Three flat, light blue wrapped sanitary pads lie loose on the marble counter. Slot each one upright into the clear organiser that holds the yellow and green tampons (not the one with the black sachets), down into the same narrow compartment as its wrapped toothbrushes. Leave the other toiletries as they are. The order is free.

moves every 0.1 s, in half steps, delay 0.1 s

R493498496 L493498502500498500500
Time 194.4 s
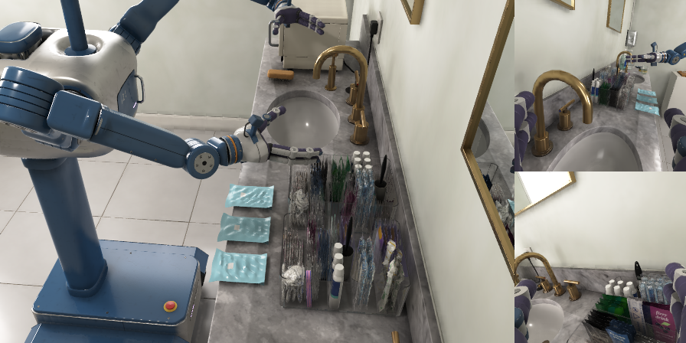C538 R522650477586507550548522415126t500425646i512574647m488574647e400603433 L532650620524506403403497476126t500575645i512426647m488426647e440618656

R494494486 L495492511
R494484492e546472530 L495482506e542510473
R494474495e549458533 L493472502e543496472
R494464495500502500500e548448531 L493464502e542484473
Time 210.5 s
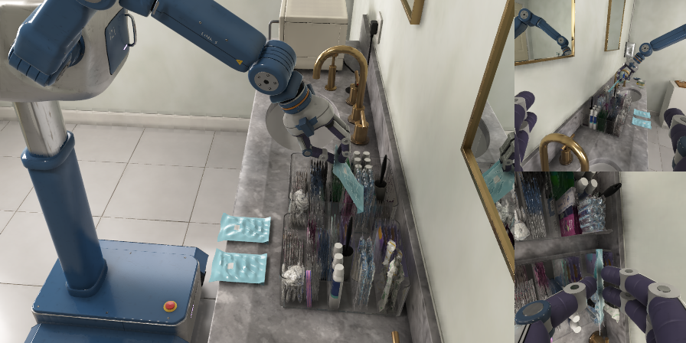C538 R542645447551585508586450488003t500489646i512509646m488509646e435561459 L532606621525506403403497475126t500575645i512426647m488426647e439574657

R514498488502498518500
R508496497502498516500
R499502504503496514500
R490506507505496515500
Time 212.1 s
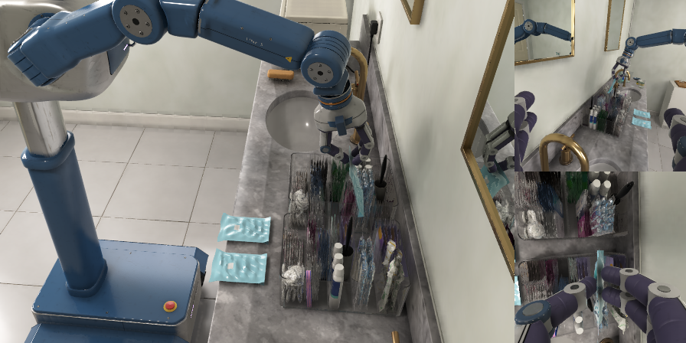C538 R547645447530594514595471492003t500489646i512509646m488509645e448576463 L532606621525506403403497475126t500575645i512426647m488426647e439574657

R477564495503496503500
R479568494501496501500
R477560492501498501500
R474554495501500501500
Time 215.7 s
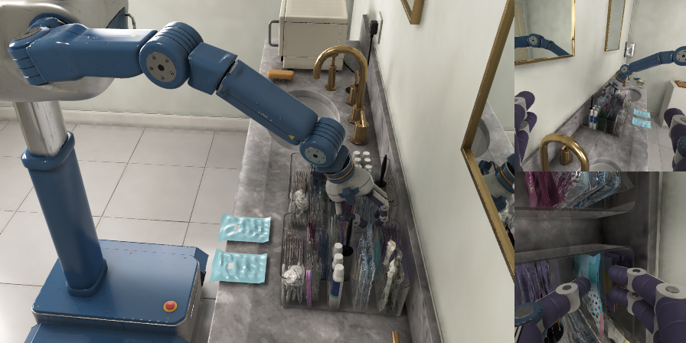C538 R561682442550586501586450492017t500482646i512516647m488516646e456596464 L532606621525506403403497475126t500575645i512426647m488426647e439574657

R465514511500502508500
R462504511
R459494511502500513500
R454488511503500514500
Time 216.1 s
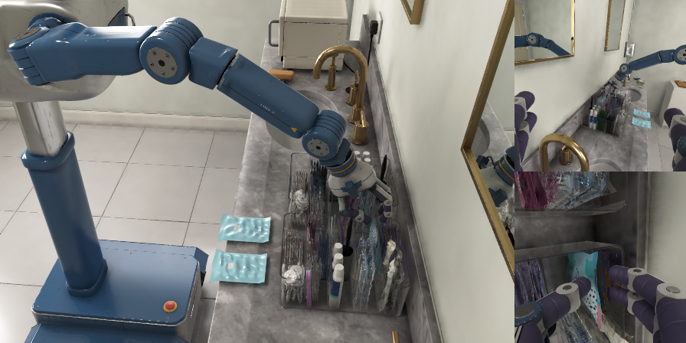C538 R562677442551586498586449492017t500482646i512517647m488517647e456593465 L532606621525506403403497475126t500575645i512426647m488426647e439574657

R445486514505500510500
R433486516504498504500
R428486515504498498500
R424488516506498497500
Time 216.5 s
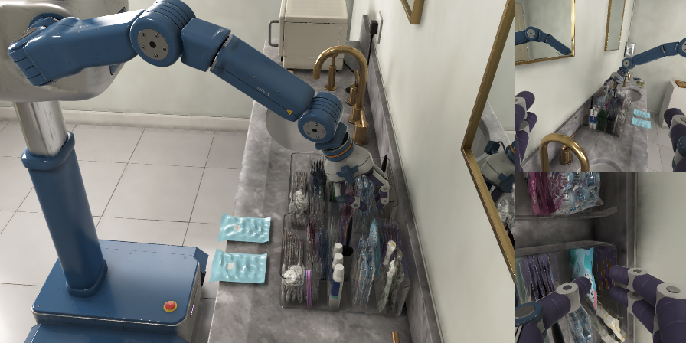C538 R556669443551586499586449492017t500482646i512517647m488517647e450579462 L532606621525506403403497475126t500575645i512426647m488426647e439574657

R421490519506498497500
R426484518505498494500
R438482513504498493500
R451486508503500494500
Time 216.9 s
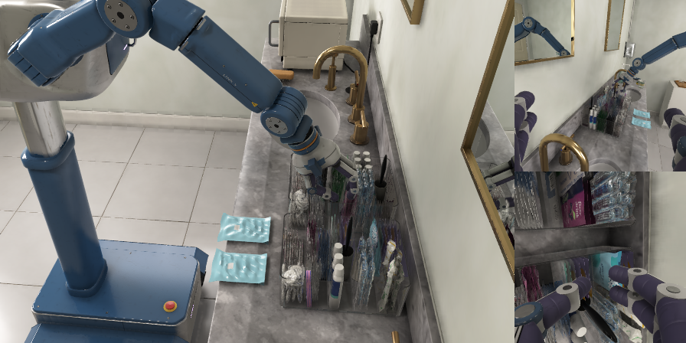C538 R541666448555584504584446492017t500482646i512517647m488517647e439566457 L532606621525506403403497475126t500575645i512426647m488426647e439574657

R470492502501500496500
hold
hold
hold
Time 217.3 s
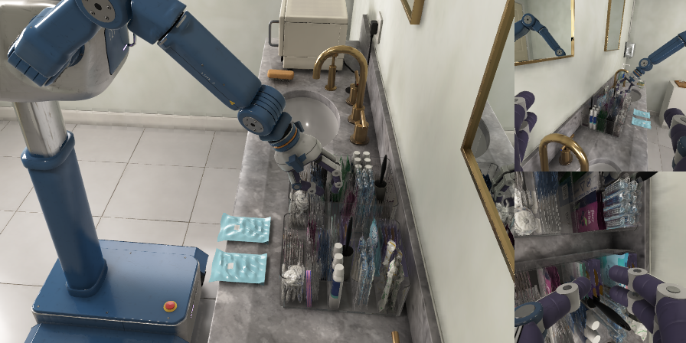C538 R537665449557582505582443491017t500482646i512517647m488517647e436564455 L532606621525506403403497475126t500575645i512426647m488426647e439574657

R494496497
hold
hold
R491496495
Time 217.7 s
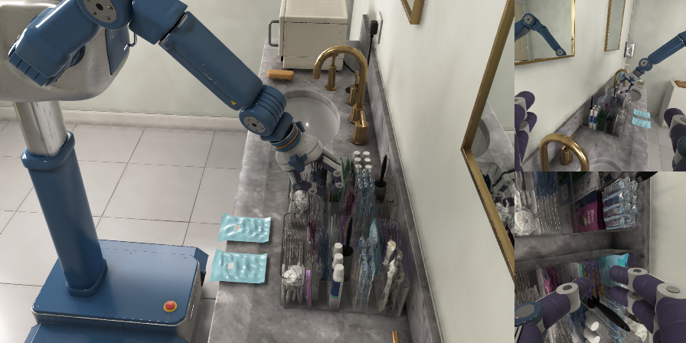C538 R537665449557582505582443491017t500482646i512517647m488517647e436564455 L532606621525506403403497475126t500575645i512426647m488426647e439574657

hold
hold
hold
R491496497
R483496498499502499500
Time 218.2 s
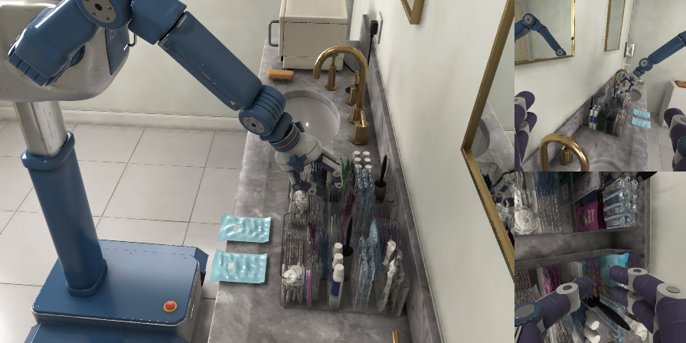C538 R537665449557582505582443492017t500482646i512517647m488517647e436564455 L532606621525506403403497475126t500575645i512426647m488426647e439574657

R467496497498504496500
R449494499498504490500
R434488503498504484500
R430486510495506485500
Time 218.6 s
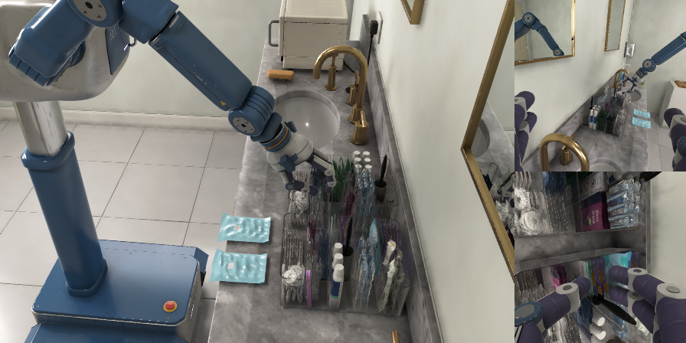C538 R532665449561579504579440491017t500482646i512517647m488517647e432562452 L532606621525506403403497475126t500575645i512426647m488426647e439574657

R430486516494506489500
R441482516497504492500
R462484508500502494500
R477488501
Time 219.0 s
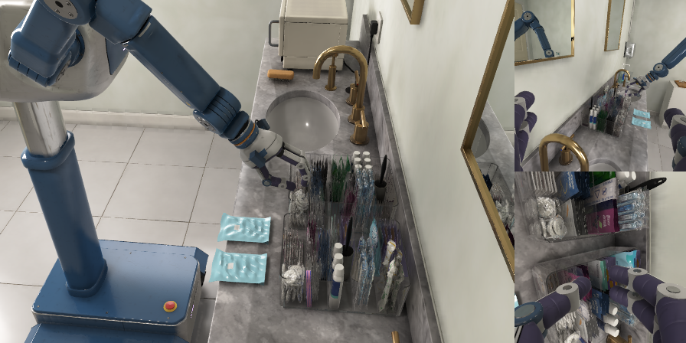C538 R520664454568573500573432490017t500482646i512517647m488517647e422559446 L532606621525506403403497475126t500575645i512426647m488426647e439574657

R489490495
hold
hold
hold
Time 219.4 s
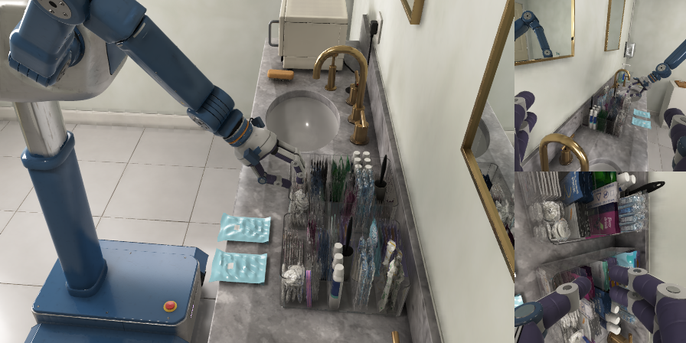C538 R519664454569573500572432490017t500482646i512517647m488517647e422559446 L532606621525506403403497475126t500575645i512426647m488426647e439574657

hold
R476502499496504496500t500490500i500510500m500510500
R462516505493506493500t500487500i500513500m500513500
R448532511490508490500
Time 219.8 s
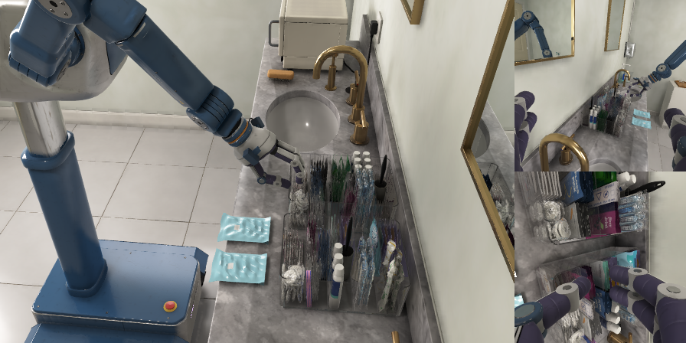C538 R517666455570572497571430490026t500478646i512521647m488521647e422559446 L532606621525506403403497475126t500575645i512426647m488426647e439574657

R435544516488510486500
R426552520488510486500
R421556522490508488500
R421556519491508486500
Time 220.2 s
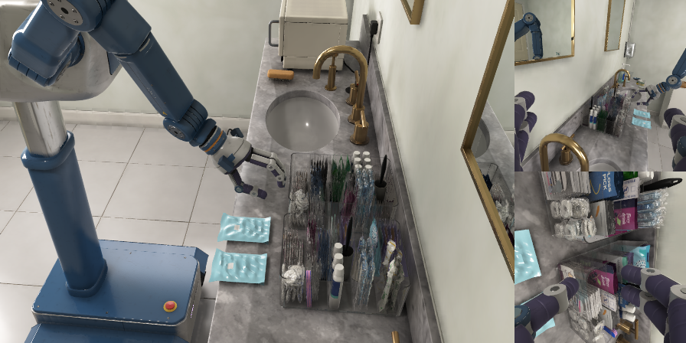C538 R506674459575565488565424491043t500469646i512529647m488529647e427563446 L532606621525506403403497475126t500575645i512426647m488426647e439574657

R418556516491508486500
R423552515491506486500
R424550513491504486500
R425552512492504485500
